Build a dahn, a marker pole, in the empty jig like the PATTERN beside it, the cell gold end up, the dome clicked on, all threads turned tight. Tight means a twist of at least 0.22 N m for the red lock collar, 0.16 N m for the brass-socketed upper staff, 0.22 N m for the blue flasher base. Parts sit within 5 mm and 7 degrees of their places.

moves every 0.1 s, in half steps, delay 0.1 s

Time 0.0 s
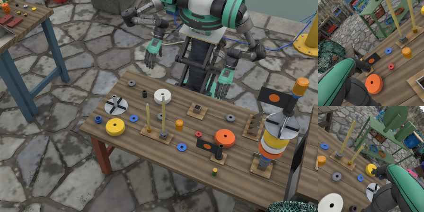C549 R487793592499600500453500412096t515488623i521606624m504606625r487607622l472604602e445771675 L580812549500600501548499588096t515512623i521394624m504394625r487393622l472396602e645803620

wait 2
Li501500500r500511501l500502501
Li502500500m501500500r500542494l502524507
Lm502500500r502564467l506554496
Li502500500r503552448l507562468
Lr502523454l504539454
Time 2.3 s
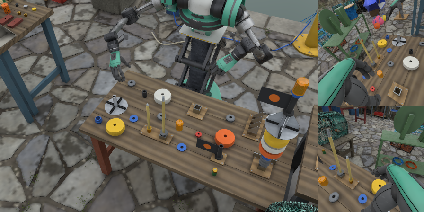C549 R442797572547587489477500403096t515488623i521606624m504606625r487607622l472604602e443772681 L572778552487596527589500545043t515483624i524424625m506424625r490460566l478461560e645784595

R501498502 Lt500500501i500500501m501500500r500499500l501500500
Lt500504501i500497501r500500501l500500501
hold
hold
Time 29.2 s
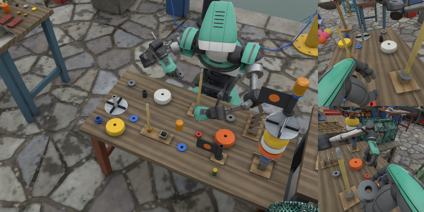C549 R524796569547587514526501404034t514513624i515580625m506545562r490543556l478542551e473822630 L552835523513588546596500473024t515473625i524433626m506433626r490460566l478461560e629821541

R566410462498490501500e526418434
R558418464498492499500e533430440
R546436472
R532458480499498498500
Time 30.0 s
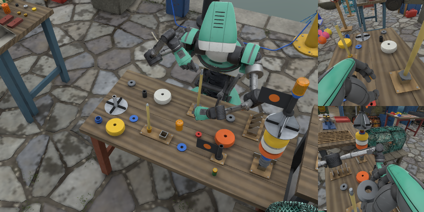C549 R538776560546587516533500406034t514513624i515580625m506545562r490543556l478542551e482804615 L552835523513588546596500473024t515473625i524433626m506433626r490460566l478461560e629821540

E500498
E496482
E488453
E480419
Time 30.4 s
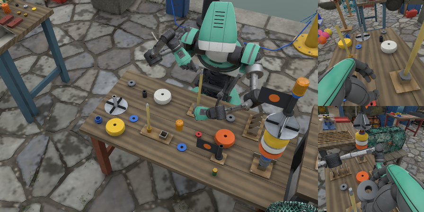C549 R538776560546587516533500406034t514513624i515580625m506545562r490543556l478542551e482804615 L552835523513588546596500473024t515473625i524433626m506433626r490460566l478461560e629821540

E473391
E470377
E471381
E476402
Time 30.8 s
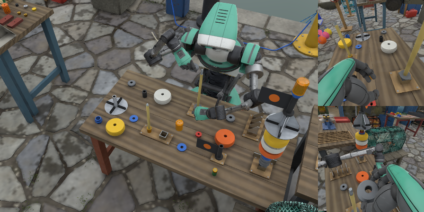C549 R538776560546587516533500406034t514513624i515580625m506545562r490543556l478542551e482804615 L552835523513588546596500473024t515473625i524433626m506433626r490460566l478461560e629821540

E484436
hold
hold
hold
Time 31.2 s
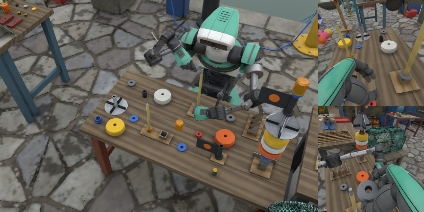C549 R538776560546587516533500406034t514513624i515580625m506545562r490543556l478542551e482804615 L552835523513588546596500473024t515473625i524433626m506433626r490460566l478461560e629821540

hold
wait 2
R520500508
R541504516
R552506519
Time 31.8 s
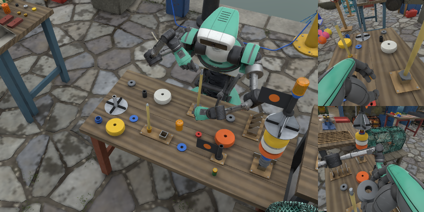C549 R541777561546587516533500406034t514513624i515580625m506545562r490543556l478542551e482805614 L552835523513588546596500473024t515473625i524433626m506433626r490460566l478461560e629821540

R551508517501500497500
R537512513
R524514508
R512518505
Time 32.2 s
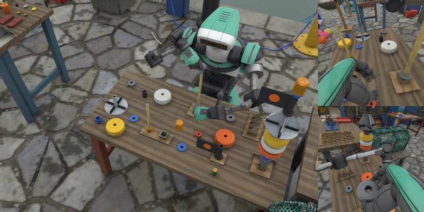C549 R550779564547587516533500406034t514513624i515580625m506545562r490543556l478542551e483806613 L552835523513588546596500473024t515473625i524433626m506433626r490460566l478461560e629821540

R504520503
R501526502
R500536500
R498558501
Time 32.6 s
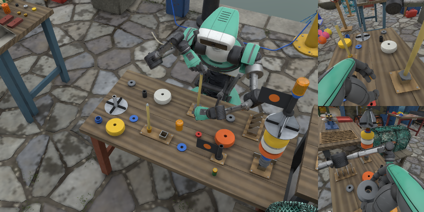C549 R551784565547587517533500406034t514513624i515580625m506545562r490543556l478542551e482810614 L552835523513588546596500473024t515473625i524433626m506433626r490460566l478461560e629821541

R498578501
R498592501
R500596500
R500598500
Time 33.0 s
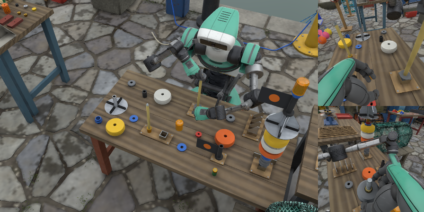C549 R551801565547587517533500406034t514513624i515580625m506545562r490543556l478542551e479822620 L552835523513588546596500473024t515473625i524433626m506433626r490460566l478461560e629821540

R500598500t504525495i503477495
R501596502e491548551
R501596502
R498598501
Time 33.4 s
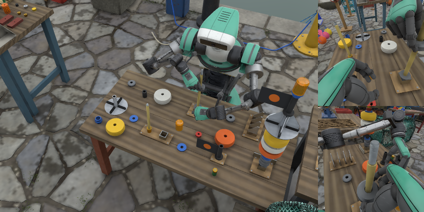C549 R551823564547587517533500406034t515514624i515580625m506545562r490543556l478542551e477835630 L552835523513588546596500473024t515473625i524433626m506433626r490460566l478461560e629821541

R500598500
R500598500
R500594500
R500580500
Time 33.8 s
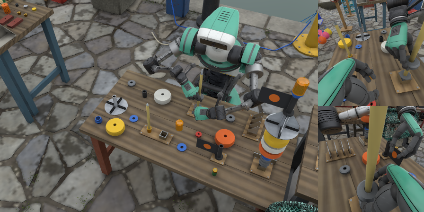C549 R551848564547587517533501406034t516514624i515580625m506545562r490543556l478542551e478846642 L552835523513588546596500473024t515473625i524433626m506433626r490460566l478461560e629821541

R500562500t502524496
R498544501
R501530502t501518497i501482497
R501514502t500506500i500494500
